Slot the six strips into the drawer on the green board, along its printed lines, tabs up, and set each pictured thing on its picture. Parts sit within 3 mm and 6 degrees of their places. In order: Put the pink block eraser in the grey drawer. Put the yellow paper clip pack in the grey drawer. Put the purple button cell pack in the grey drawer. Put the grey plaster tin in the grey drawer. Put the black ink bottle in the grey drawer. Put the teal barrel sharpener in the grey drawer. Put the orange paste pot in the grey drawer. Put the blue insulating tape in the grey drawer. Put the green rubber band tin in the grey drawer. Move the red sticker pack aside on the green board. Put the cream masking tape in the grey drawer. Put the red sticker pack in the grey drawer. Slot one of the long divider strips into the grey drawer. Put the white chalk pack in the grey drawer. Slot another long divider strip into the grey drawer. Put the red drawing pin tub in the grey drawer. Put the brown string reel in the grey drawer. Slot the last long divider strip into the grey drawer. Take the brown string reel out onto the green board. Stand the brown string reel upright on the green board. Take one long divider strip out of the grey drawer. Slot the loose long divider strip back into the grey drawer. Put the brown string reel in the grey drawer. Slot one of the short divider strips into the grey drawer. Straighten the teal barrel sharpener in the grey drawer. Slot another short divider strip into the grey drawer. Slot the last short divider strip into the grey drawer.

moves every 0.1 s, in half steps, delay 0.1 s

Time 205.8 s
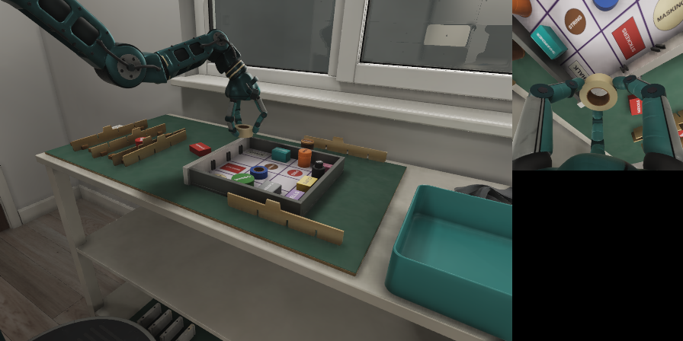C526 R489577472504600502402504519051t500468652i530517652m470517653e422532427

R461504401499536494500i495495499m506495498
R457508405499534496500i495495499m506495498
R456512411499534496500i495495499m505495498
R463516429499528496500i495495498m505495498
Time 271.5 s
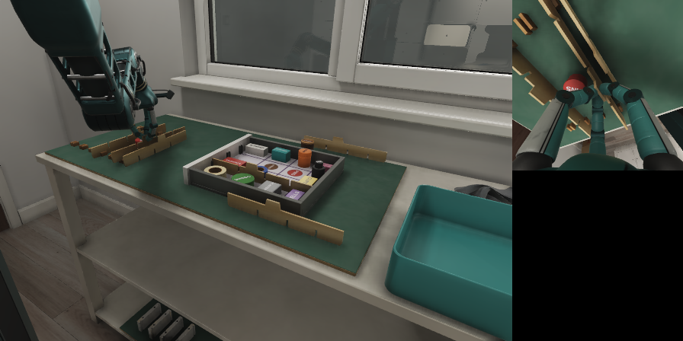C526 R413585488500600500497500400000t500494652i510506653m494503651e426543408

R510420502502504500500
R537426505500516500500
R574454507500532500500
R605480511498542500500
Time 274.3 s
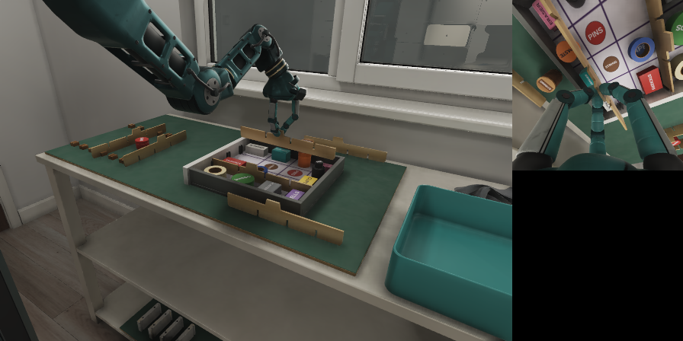C526 R517574465500600499400500503000t500494652i510506653m494503651e469535410

R498504500489498496500
R500508500
R502510500
R500512500
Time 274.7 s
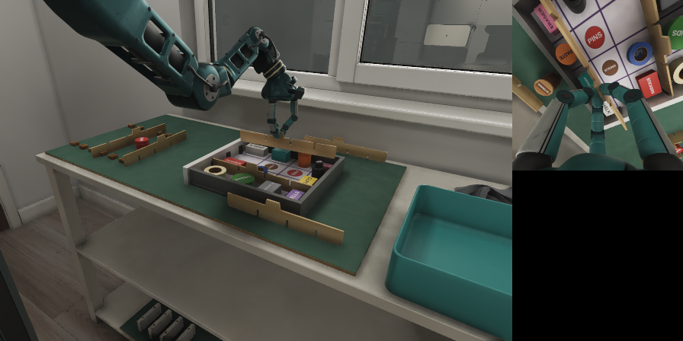C526 R516576465502600494400502502000t500494652i510506653m494503651e468534412

R498510502
R494508503
R494510503
R498514500502500502500
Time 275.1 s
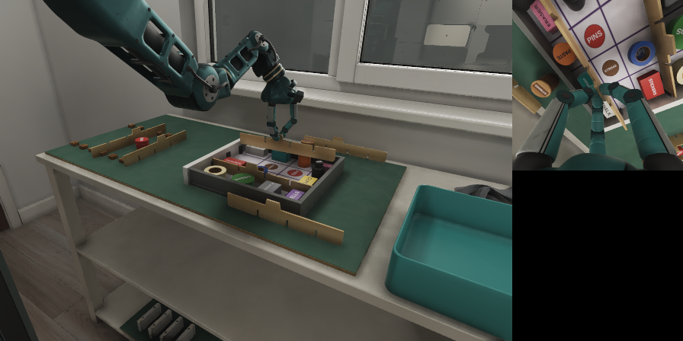C526 R516578466502600494400502502000t500494652i510506653m494503651e468534411

R502516498
R504516497502500502500
R504520497
R502524498500500502500
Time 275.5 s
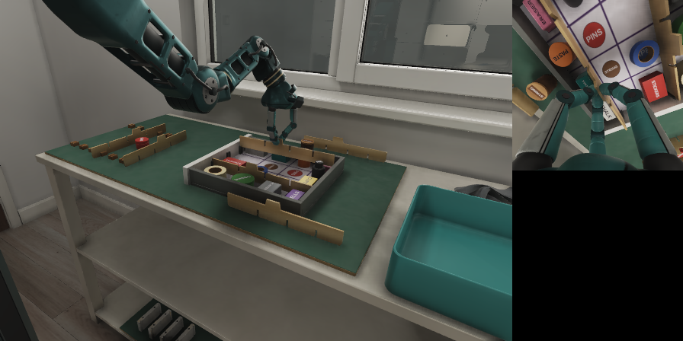C526 R516582466501600496400501502000t500494652i510506653m494503651e468535411

R502526498
R504524497
R504522497
R502514500
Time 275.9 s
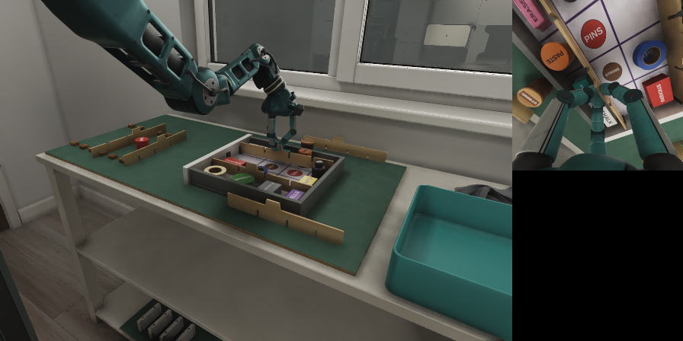C526 R516586466500600496400500502000t500494652i510506653m494503651e468535410

R502508498
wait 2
Rt500516490i478487485m518489486
Rt500506497i492495496m507496496
Rt500499500i501500500m499500500
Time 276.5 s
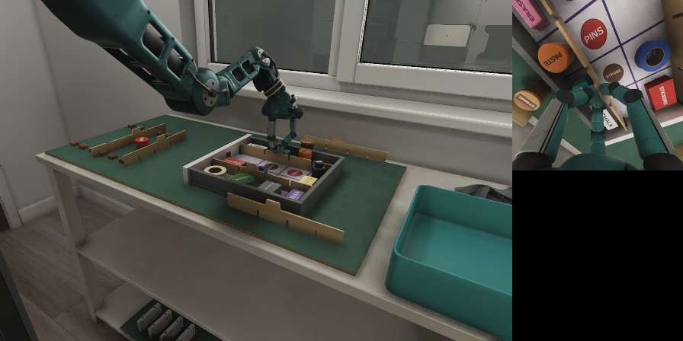C526 R516587465500600496400500502000t500494652i510506653m494503652e468535410

Rt500499500
Rt500498500i501501500m499501500
Rt500498499i501501499m499501499
Rt500493500i504502499m496503500
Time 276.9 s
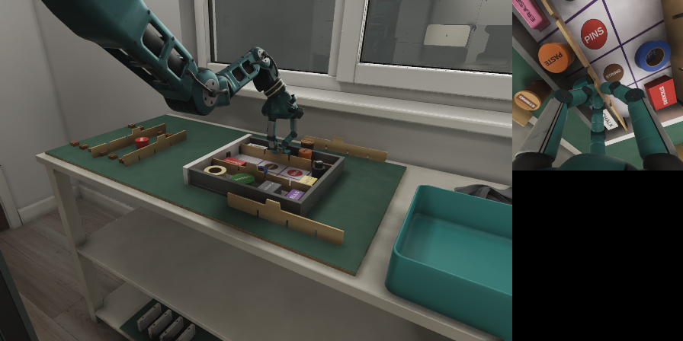C526 R516587465500600496400500502005t500492653i513507654m492505652e468535410

Rt500490500i505503499m493504500
Rt500491500i503502500m493504501
Rt500493500i499500500m496502501
Rt500497500
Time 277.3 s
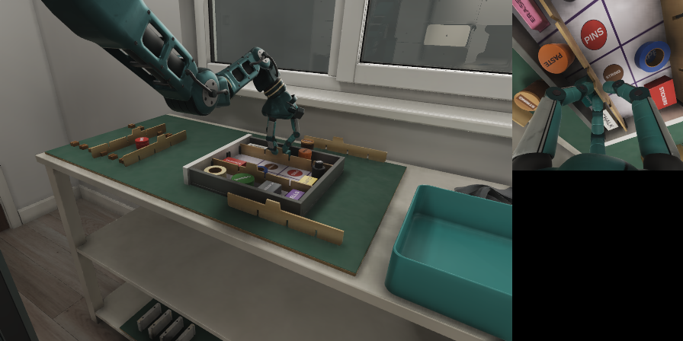C526 R516587465500600495400500502019t500482652i517510653m486508652e468535410

R500496500t500503499i496498498m502499499
R500492500t500509497i492495495m508495496
R500480500t500513495i487492492m514492492
R500468500t500510496i488493493m512493493
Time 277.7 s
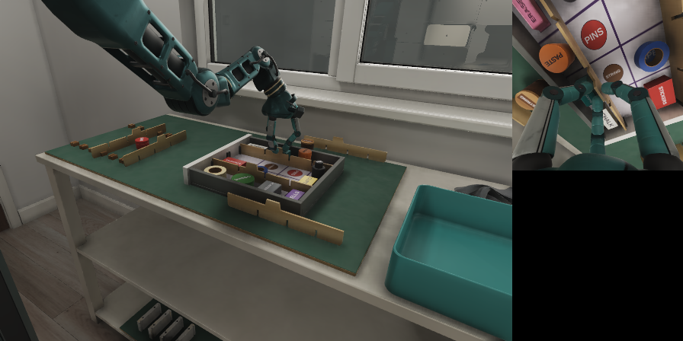C526 R516586465500600495400500502009t500486650i511506650m490506650e468535410

R500452500t500503499i493496497m506497497
R500446500t500497502i498499500m500500501
R500456500t500496502i499500500m498501501
R500472500t500496502m498502502
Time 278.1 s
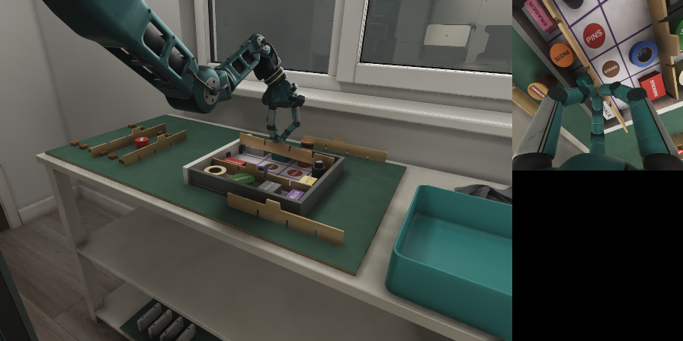C526 R516577465500600496400500502005t500489650i511506651m492505650e469534411

Rt500497501i501500500m497502501
R500494500t500498501i502501500
Ri501501501m498501501
R500500500t500498501i503502502m496502502
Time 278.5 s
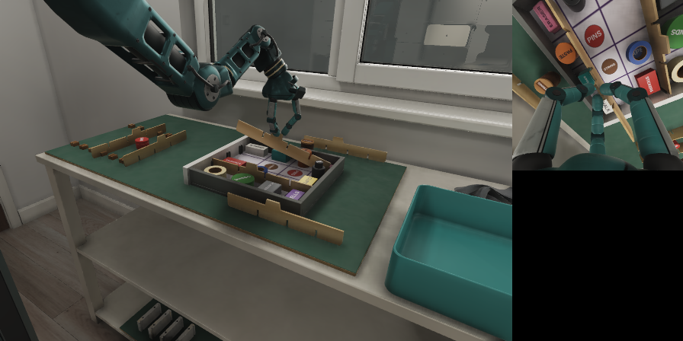C526 R516574465500600496400500502011t500485651i512507651m489506651e469533411

hold
Ri501501501
R498500500t500496500i503502500m497502500
R491500507500496500500t500491500i507504500m492504500
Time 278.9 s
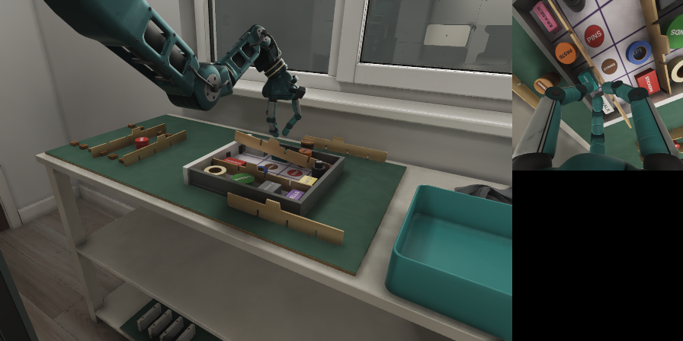C526 R516574465500600495400500502016t500484652i514508653m486508653e469533411

R480500517500492500500t500486500i512507500m488507500
R455500535500480498500t500485500i514508500m486508500
R431500551499470496500
R414502559499464496500
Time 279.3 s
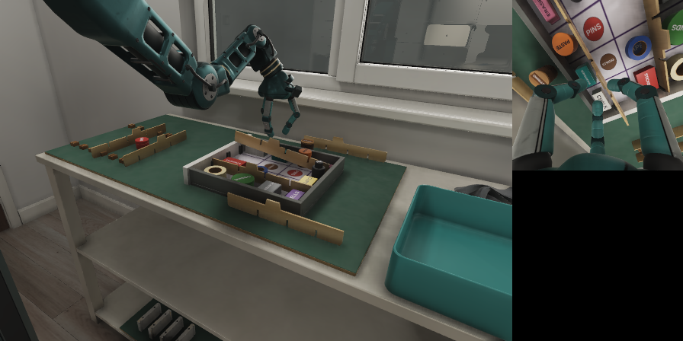C526 R508574472502600495401502489049t500466652i528516652m472516652e464534414

R408504560499462496500
R403504557499462496500
R401506553499462496500
R400506547499462496500
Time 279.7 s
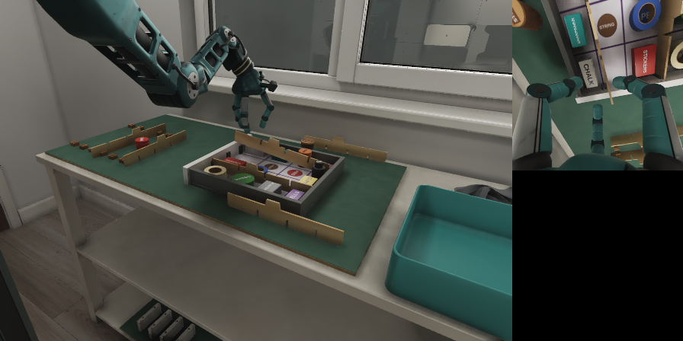C526 R491575482506600495406504466054t500465652i531518652m470518652e453534417

R397506544499462496500
R395506540499462496500
R394506536499462496500
R394506532499462496500
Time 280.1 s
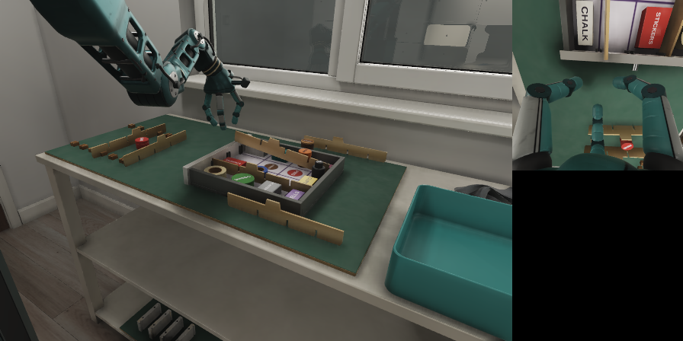C526 R470576491510599497419506442054t500465652i531518652m470518652e443534418

R393506526499462496500
R392504522499464496500
R390504519499464496500
R389502515499462496500
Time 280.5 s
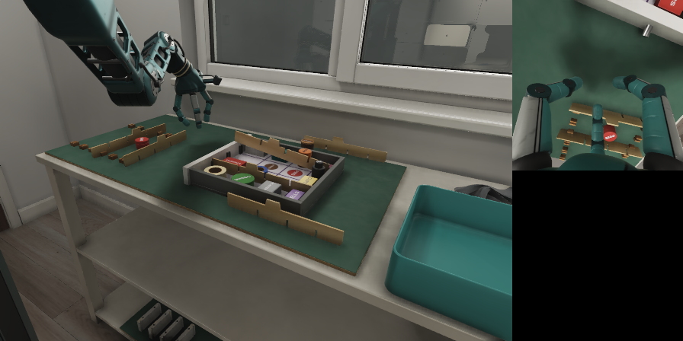C526 R448577496514599499437508423054t500465652i531518652m470518652e432534418

R388500509500462498500
R389500504500464498500
R389500501501464496500
R392504496501464496500
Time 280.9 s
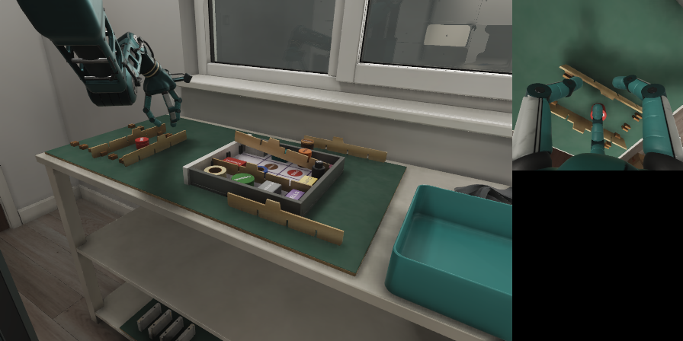C526 R425578498517599503460509409054t500465652i531518652m470518652e422534417

R402504492499468496500
R430506494500478498500
R459504496500486500500
R486504498
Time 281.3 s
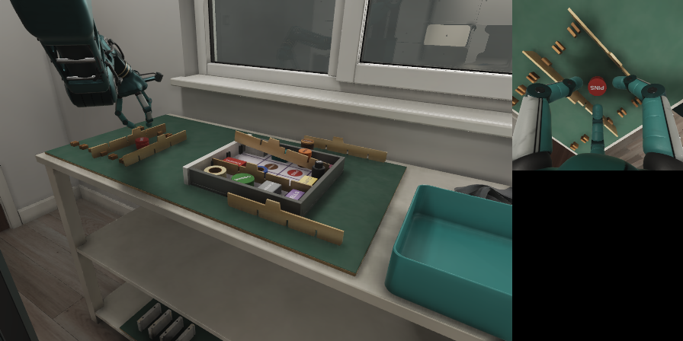C526 R407579497519598506479510403054t500465652i531518652m470518652e415534415

R496502499
R500500500
hold
R500500500t500499500i501501500m499501500
R502506500
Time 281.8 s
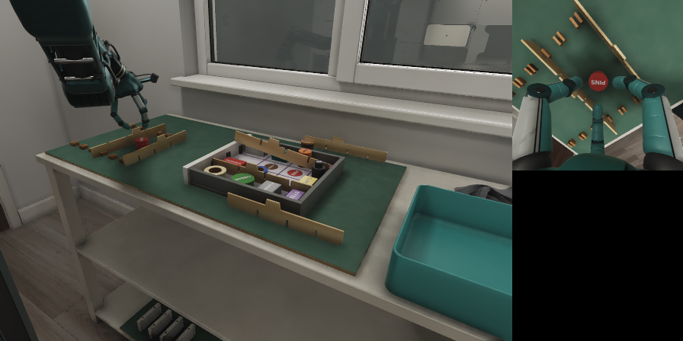C526 R406579496518598506480510402054t500465652i531518652m469518652e415534414

R502516500
R504532497
R504542497500498498500
R502548498
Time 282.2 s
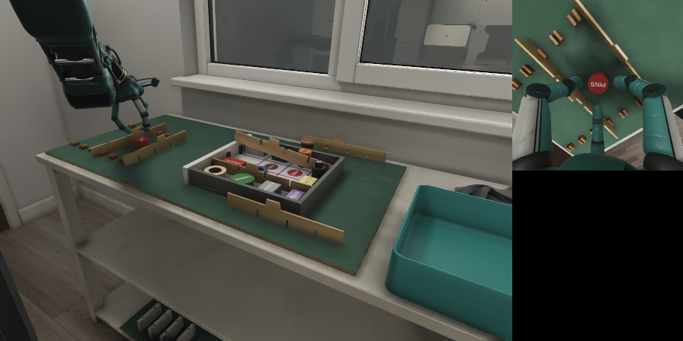C526 R407585496519598506481510402056t500464652i532518652m468518652e416535414

R500544498
R500538498
R500530500
R500520500
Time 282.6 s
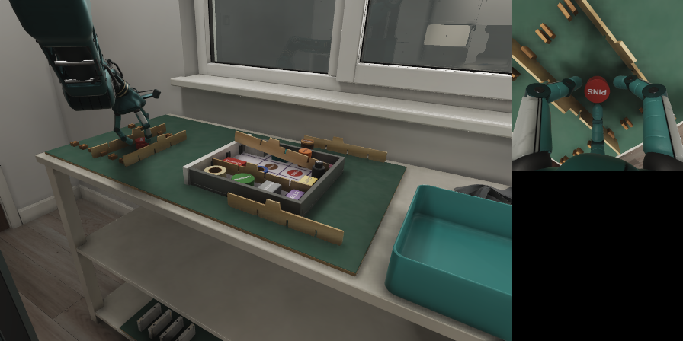C526 R407593496519598506481510402056t500464652i532518652m468518652e416535413

R500510500
R500506500
R500502500
hold
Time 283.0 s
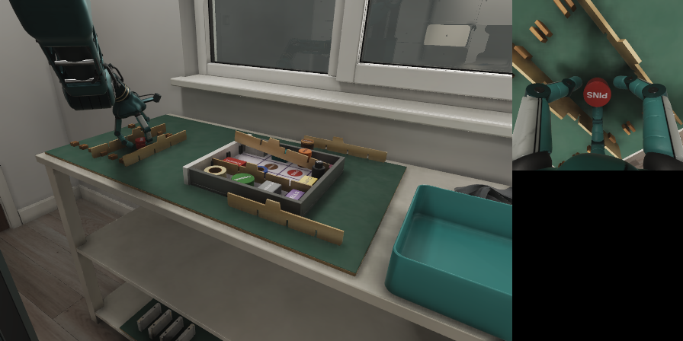C526 R407594496519598507481510402056t500464652i532518652m468518652e416535414

hold
Rt500502500i498499500m502499500
Rt500508500i493496500m507496500
Rt500511500i490494500m510494500
Rt500501500i498499500m502499500
Rt500504499i494496498m506496498
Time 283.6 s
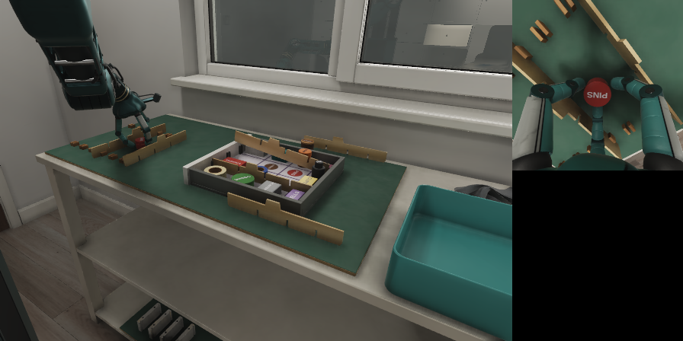C526 R407594496519598506481510402040t500472652i525514653m475514653e416535414

Rt500504498i493496497m507496497
R500498500t500506499
R500492500
R500484500
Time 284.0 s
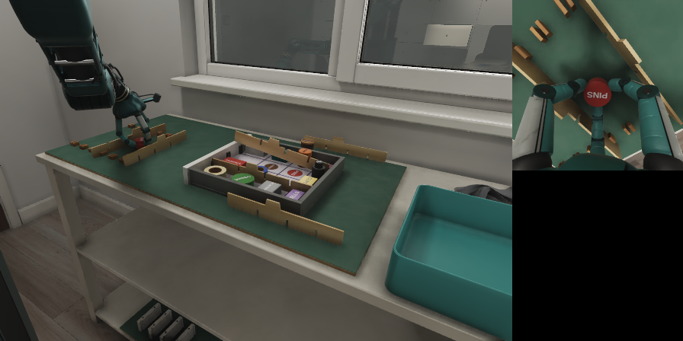C526 R406594496519598506481510402038t500472652i524514652m476514652e416535414

R502462498
R502440498500504502500
R506420501501512510500
R511418504503524518500
